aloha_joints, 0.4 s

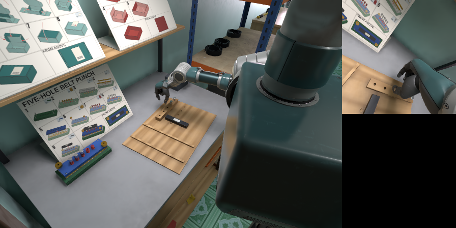R joints -22 53 21 93 47 -50 14, 417 -539 96, 0 0 -100, 94 -35 0, 15, tips 15 26 124, 15 68 125, 6 44 74, -10 40 66, -21 39 60. Torso joints 814. Base. Camera 141 264 736, 20 -73 -66, -96 -29 3
[-0.392, 0.921, 0.372, 1.629, 0.820, -0.879, 0.244, 0.15, 0.015, 0.026, 0.124, 0.015, 0.068, 0.125, 0.006, 0.044, 0.074, -0.010, 0.040, 0.066, -0.021, 0.039, 0.060, 0.814, 0.000, 0.000, 0.000]

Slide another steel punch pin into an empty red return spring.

[-0.457, 0.953, 0.447, 1.447, 1.024, -0.774, 0.005, 0.15, 0.015, 0.026, 0.124, 0.015, 0.068, 0.125, 0.006, 0.044, 0.073, -0.010, 0.040, 0.066, -0.022, 0.039, 0.059, 0.814, 0.000, 0.000, 0.000]
